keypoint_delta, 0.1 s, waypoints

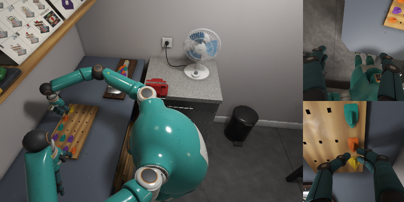R -590 930 783, 1 99 11, -99 0 14, 14, tips 0 -16 145, 12 15 146, -12 16 147. L -354 719 298, 0 100 0, -2 0 100, 126, tips 0 75 145, 12 -74 147, -12 -74 147. Base. Camera 1002, -1 73 69, 100 2 0

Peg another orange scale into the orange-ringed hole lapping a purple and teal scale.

R501502500494500501503500500t500499500i500499500m500500500 L500499500501500500501500500 B500500500
